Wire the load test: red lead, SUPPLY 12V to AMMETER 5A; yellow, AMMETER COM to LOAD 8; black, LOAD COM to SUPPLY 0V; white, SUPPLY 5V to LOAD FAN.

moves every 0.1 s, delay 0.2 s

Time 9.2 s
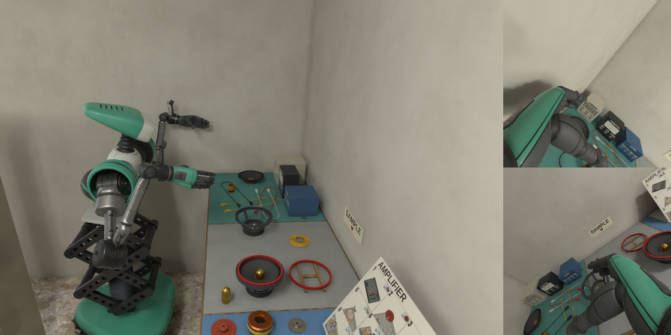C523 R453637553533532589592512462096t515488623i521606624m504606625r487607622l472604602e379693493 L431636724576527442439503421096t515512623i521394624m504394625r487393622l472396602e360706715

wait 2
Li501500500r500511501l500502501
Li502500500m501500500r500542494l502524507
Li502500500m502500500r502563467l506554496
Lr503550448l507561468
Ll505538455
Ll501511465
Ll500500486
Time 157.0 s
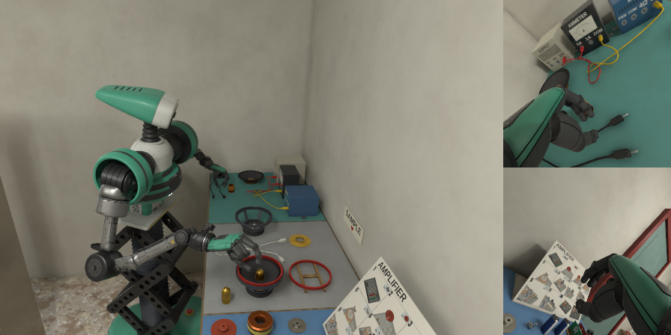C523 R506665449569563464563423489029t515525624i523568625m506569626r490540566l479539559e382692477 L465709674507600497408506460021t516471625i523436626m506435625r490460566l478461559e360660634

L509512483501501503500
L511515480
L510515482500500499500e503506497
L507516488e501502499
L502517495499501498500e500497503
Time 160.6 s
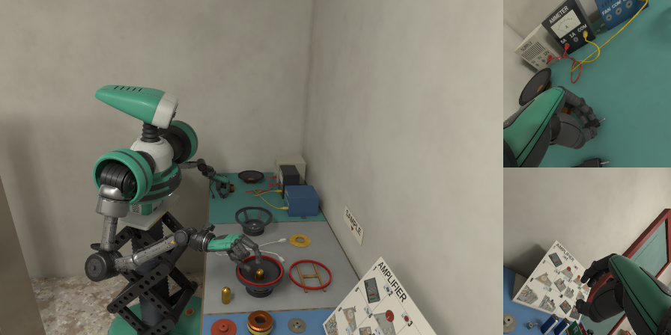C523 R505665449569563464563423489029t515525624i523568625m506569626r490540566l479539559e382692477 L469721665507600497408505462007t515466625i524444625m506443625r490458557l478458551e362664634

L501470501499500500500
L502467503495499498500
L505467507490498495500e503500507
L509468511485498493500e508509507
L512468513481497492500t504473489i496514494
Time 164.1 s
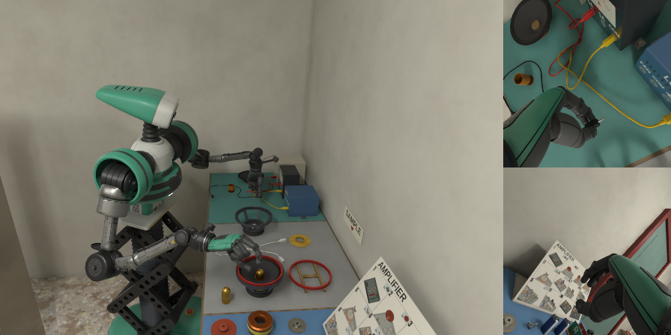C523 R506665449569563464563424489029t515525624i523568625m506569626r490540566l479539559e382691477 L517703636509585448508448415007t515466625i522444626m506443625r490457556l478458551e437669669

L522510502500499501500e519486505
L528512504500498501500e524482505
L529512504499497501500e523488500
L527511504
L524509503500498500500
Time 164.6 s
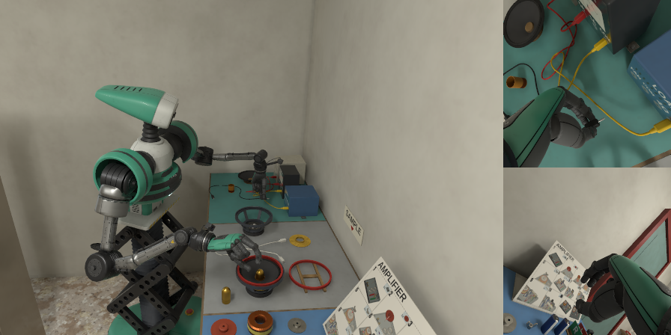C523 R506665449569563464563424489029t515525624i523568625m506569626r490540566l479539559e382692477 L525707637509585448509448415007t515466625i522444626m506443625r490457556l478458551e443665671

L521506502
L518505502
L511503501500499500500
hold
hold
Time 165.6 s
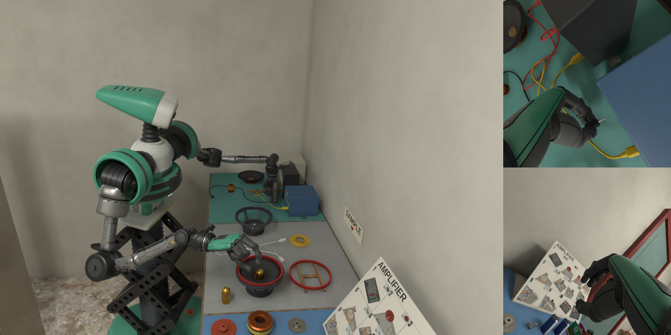C523 R506665449569563464563423489029t515525624i523568625m506569626r490540566l479539559e382692477 L538711639510585448513447416007t515466625i522444626m506443625r490457556l478458551e454665665

L509502500
L507501501
L506501501
L506500501
L505500500
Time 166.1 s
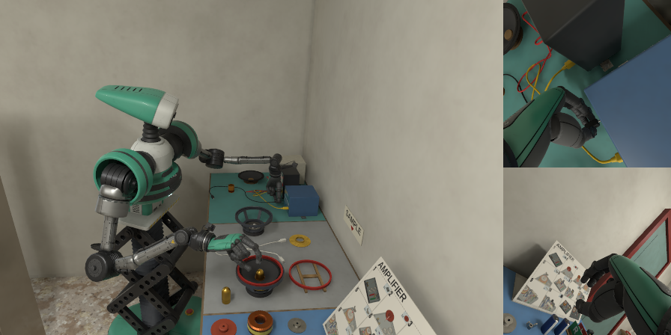C523 R506665449569563464563424489029t515525624i523568625m506569626r490540566l479539559e382692477 L542712639511585448513447416007t515466625i522444626m506443625r490457556l478458551e457666663

L505499500
L506499500
hold
hold
hold
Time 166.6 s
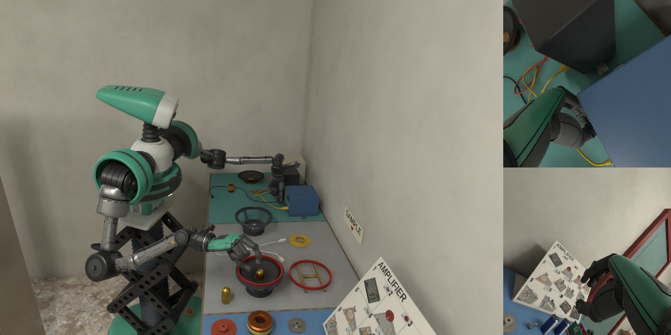C523 R506665449569563464563424489029t515525624i523568625m506569626r490540566l479539559e382692477 L546712640512585448513447416007t515466625i522444625m506443625r490457556l478458551e460665661

hold
L502499500500499498500t505460479i497522489m499518490r500500501
L504499500501498497500t509447463i495530482m498526483
L505499500501498497500t510446461
L506498499r500500499
L508497498m499527482
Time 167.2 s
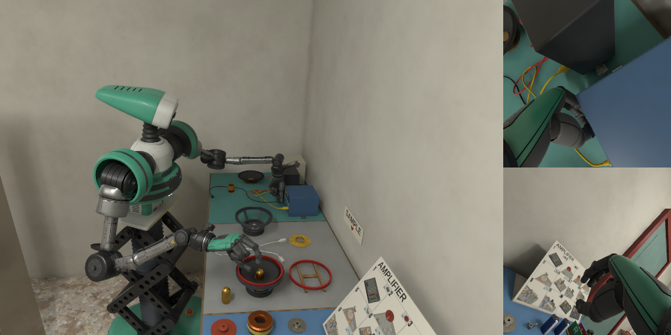C523 R506665449569563464563423489029t515525624i523568625m506569626r490540566l479539559e382692477 L546712640514585449513447416006t513465625i523444625m504443625r490457557l478458551e460666661

L508498498i493530482
L509497498
L509497497
L509497497
Lt512446459i493529483
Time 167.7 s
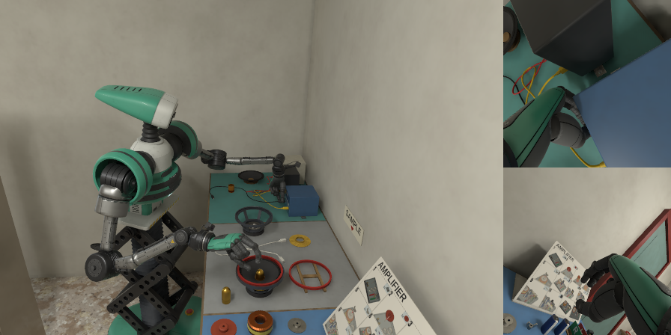C523 R505664449569563464563423489029t515525624i523568625m506569626r490540566l479539559e382692477 L547712640514585450514448416006t513464624i524444625m505443625r490457556l478458551e461666659

hold
hold
L504498499t510451467i494527486m499525485l500500499
L500500500t509456474i495524489m499522488r499499498l500499499
L500500500t507462480i496520491m499518491l500499498
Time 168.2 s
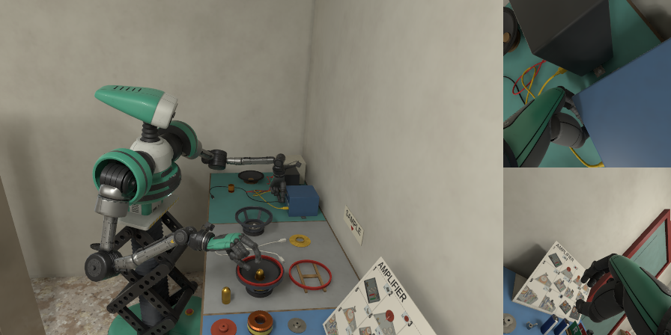C523 R505664449569562464563423489029t515525624i523568625m506569626r490540566l479539559e382692477 L548712640514585450514448416006t513463624i524443625m505442625r490457556l478458551e462666659

L500500500t505469486i497516493m499515493r500499498
L498500500499500498500t504477491i500513495m497511495r500499498l500499498
L496500499500499498500t504485495i502508497m496507497
L496500499t503490497i500506498m499505498r500499500l500500501
Lt502491497i500505498m499504498r500500501l501501502
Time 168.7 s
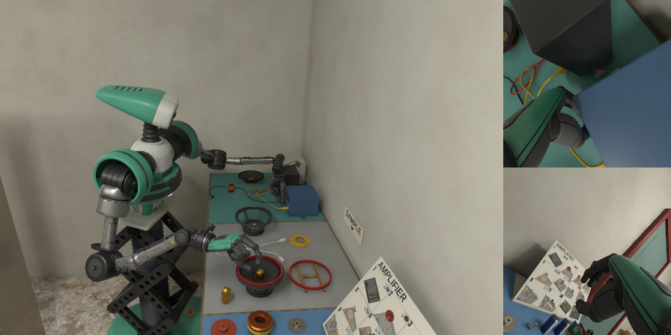C523 R506665449569563464563424489029t515525624i523568625m506569626r490540566l479539559e382692477 L548712640516585449513447416007t513464624i523443626m507442626r490456554l478457549e460666661

Lt501492498i500504499m500503499r500501503l501502503
Lt500492498r500502504l501502503
Lt500493498i499503499m500503499r500502504l501502503
Lr500501503l501501503
Lt500488496i499505498m499505497r500501503l501501503
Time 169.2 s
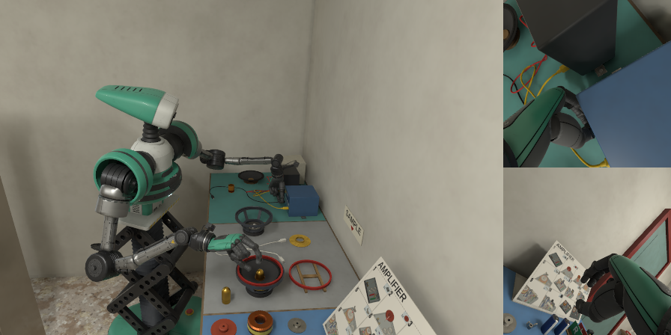C523 R506665449569563464563424489029t515525624i523568625m506569626r490540566l479539559e382692477 L547712640517585450513447416009t515466625i525442626m507441626r490457556l478459551e458666661

L500499500t503470488i497514495m499513493
Lt506453473i495524489m498522487r499500500
L502498500t510445460i493530484m498528482r500499498l500499498
L503497499i493530483r500499497
L504497498m497529481
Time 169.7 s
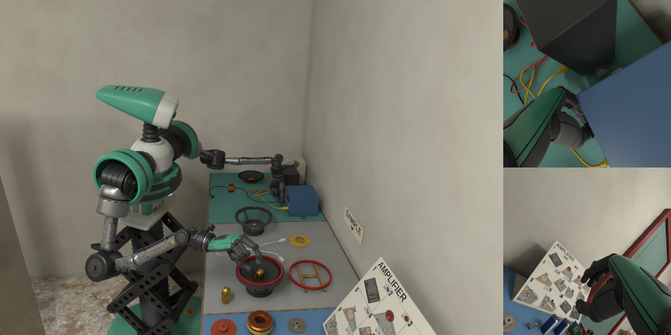C523 R506665449569563464563424489029t515525624i523568625m506569626r490540566l479539559e382692477 L547712640517585450513447416007t514464624i524443626m507442625r490459561l479460555e459666661

L505497497r500499498l500499498
L507497497r500499498
L508497497
L509496497
L509496496
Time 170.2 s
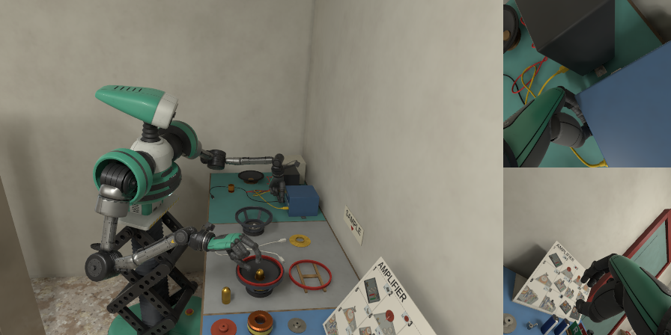C523 R505664449569563464563423489029t515525624i523568625m506569626r490540566l479539559e382692477 L547711640516585450514448416005t513463624i524443626m506441625r490457557l478459552e460666660

hold
hold
L510497497
L512497497499501497500
hold
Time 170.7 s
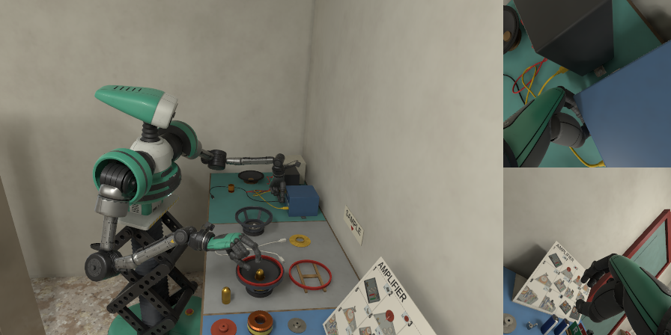C523 R505664449569562464563423489029t515525624i523568625m506569626r490540566l479539559e382692477 L548711640516585450515448416005t513462624i524442626m506441625r490457556l478458551e461666659

hold
hold
hold
hold
hold
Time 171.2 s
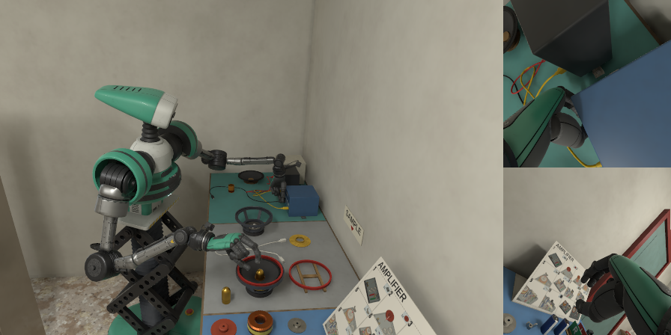C523 R505664449569562464563423489029t515525624i523568625m506569626r490540566l479539559e382692477 L549711640516585450515448416005t510462623i524442626m506441626r490457556l478458551e461666659

L509497498
hold
hold
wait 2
L506498499
L503500500
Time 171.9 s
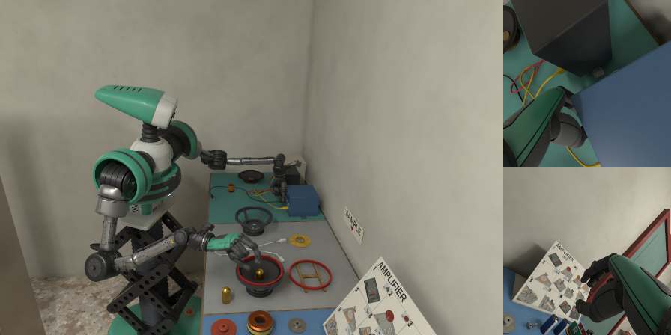C523 R505664449569562464563423489029t515525624i523568625m506569626r490540566l479539559e382692477 L549711640517585450515448416005t511462624i524442626m507441625r490457556l478458551e462666659

L501500501
L500500501
L499500501
hold
hold
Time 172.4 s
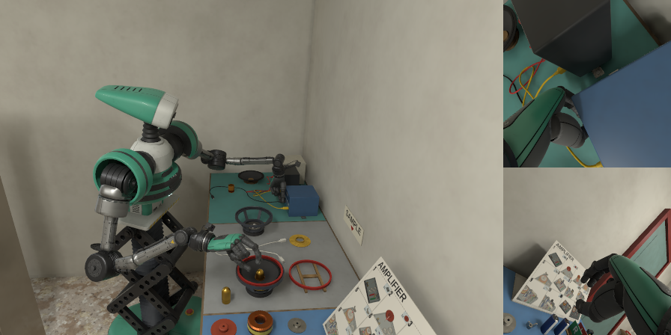C523 R506665449569563464563423489029t515525624i523568625m506569626r490540566l479539559e382692477 L549711640518585450514447416005t512462624i524443626m507441625r490457556l478458551e460666660

hold
L501500501t506469485i496517493m498516492
L502500501t500499500i499500500m500501500
Lt500501500i500499500m500499500
Lt501501500i501498500m501498500
Lt501500499i501497499m500498499
L501499501t500501499i500496500m500497500
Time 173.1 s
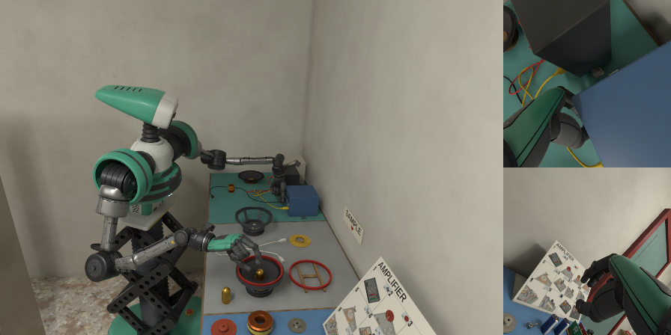C523 R505665449569563464563423489029t515525624i523568625m506569626r490540566l479539559e382692477 L549711640518585450513447416009t511466625i524442626m507440626r490457556l478458551e460666660

L499491501t502506500i500491500m500494500r500501502l500501501
L497483501t503507500i500491500m500496500r500503504l501502505
L493477501499502500500t503504500r500502506l500501504e495491510
L488477502498506499500t501500500i500499500r500501504l500501503
L480482504497511498500i500502500m500501500l500500502
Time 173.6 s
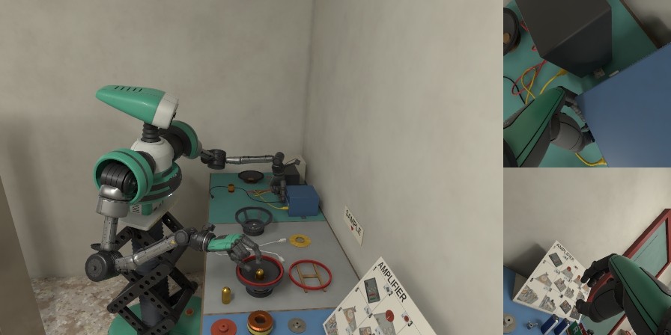C523 R506665449569563464563424489029t515525624i523568625m506569626r490540566l479539559e382692477 L548708640518584449513447416022t513471624i524434626m507435626r490459558l478460553e460665661

L473488506497516498500t500499500i500503500r500500502
L465494508497521498500r500500502l501500502
L459499510498524499500r500500502
L453501513500525500500r500500502l500500502
L451501517502526500500r500500502
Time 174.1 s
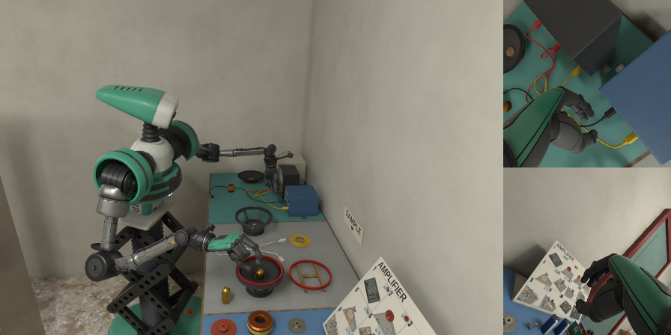C523 R506665449569563464563423489029t515525624i523568625m506569626r490540566l479539559e382692477 L539700642510582444496444417021t515471624i524435626m507435625r490460563l478460557e449660671

L449498523503526500500l500500501
L448495529504526500500
L448492530504527499500
L449490527504528498500
L453489520502528497500
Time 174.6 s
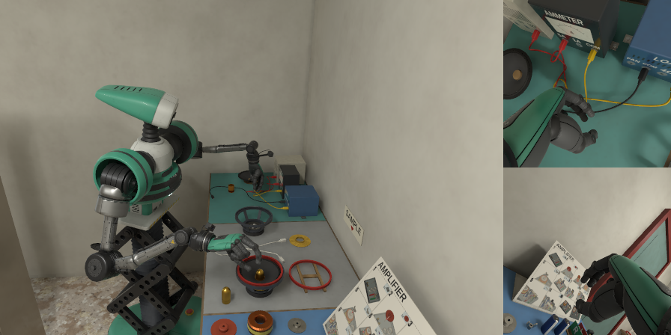C523 R506665449569563464563423489029t515525624i523568625m506569626r490540566l479539559e382692477 L511699652483584448455447428021t515471624i524435625m507435625r490460566l478460559e424660678

L458490512500527495500
L465494503497526492500
L471497497496526489500
L476501492495524486500
L479506489495521483500
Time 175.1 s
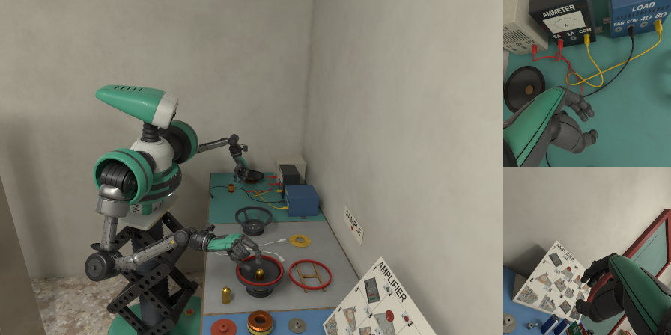C523 R506665449569563464563423489029t515525624i523568625m506569626r490540566l479539559e382692477 L489695661469587462425453454021t515471624i524435625m507435625r490460566l478460559e401665671

L479512489497517479500
L477516492500513476500
L470518502505505478500
L463520513510497482500e455496432
L462518520512492489500e459482445
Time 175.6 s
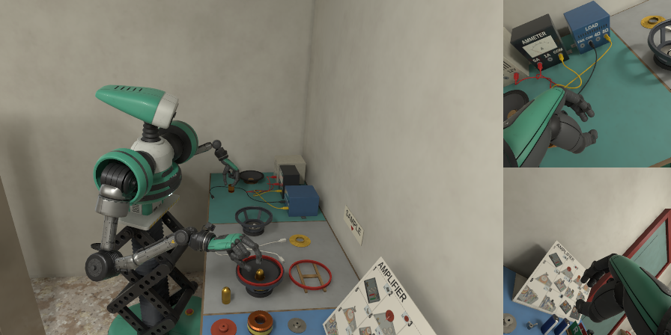C523 R506665449569563464563424489029t515525624i523568625m506569626r490540566l479539559e382692477 L477698657483593466403478490021t515471624i524435625m507435625r490460566l478460559e379672652

L463513522512491494500e465469464
L467508522511492498500e470463479
L470506520510493500500e476463487
L474503517509494501500e481466490
L477502514508495502500e487475490
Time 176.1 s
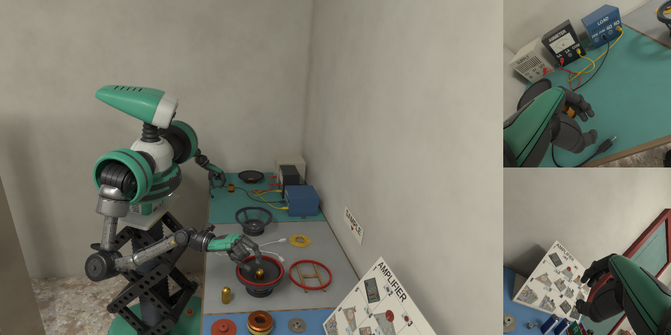C523 R506665449569563464563424489029t515525624i523568625m506569626r490540566l479539559e382692477 L459707667508599485402505480021t515471624i524435625m507435625r490460566l478460559e359661628

L486500508505497501500e493486492
L494500503e498496496
hold
hold
hold
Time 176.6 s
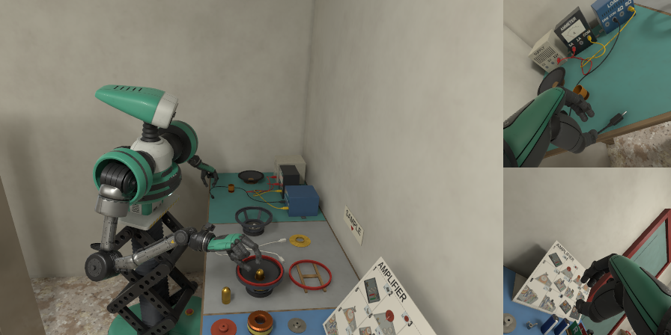C523 R506665449569563464563423489029t515525624i523568625m506569626r490540566l479539559e382691477 L449708673507600497404506474021t515471624i524435625m507435625r490460566l478460559e353650623

hold
L505506491500499502500
L510513482501499503500e501503500
L512516479500499502500e500502501
L509516482499499500500e500502499
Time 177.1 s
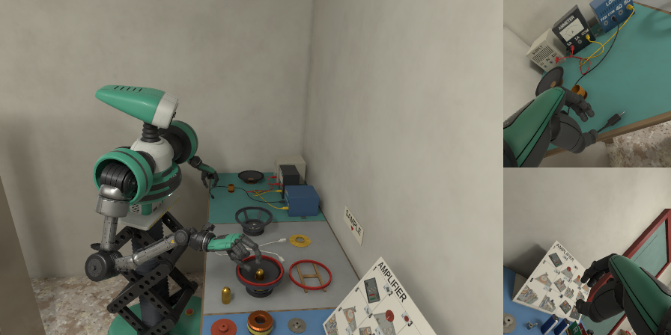C523 R506665449569563464563423489029t515525624i523568625m506569626r490540566l479539559e382692477 L450710671505600497404504473021t515471624i524435625m507435625r490460566l478460559e353651623

L505517489499499498500e500501499
L502517495499499498500e499499502
L500516498e500500503
L500512499e501501503
L500505500
